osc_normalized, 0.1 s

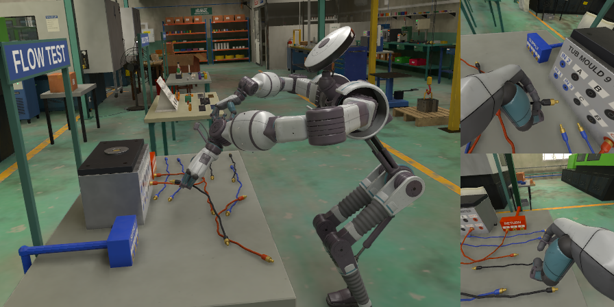R 621 -305 193, 18 52 -83, 94 -33 0, 10, tips 24 37 133, 26 79 135, 9 54 93. L 821 321 101, 52 -34 -78, -27 -94 23, 0, tips 25 -42 134, 28 -62 135, 9 -56 79. Base. Camera 756 1872 667, -7 -96 -28, -99 9 -5

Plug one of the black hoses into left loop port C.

[0.000, 0.000, 0.000, 0.000, 0.000, 0.000, 0.84, 0.000, 0.000, 0.000, 0.000, 0.000, 0.000, 0.000, 0.000, 0.000, 0.027, -0.043, -0.017, -0.009, 0.003, 0.116, 1.00, 0.000, 0.000, 0.000, 0.000, 0.000, 0.000, 0.000, 0.000, 0.000, 0.000, 0.000, 0.000]
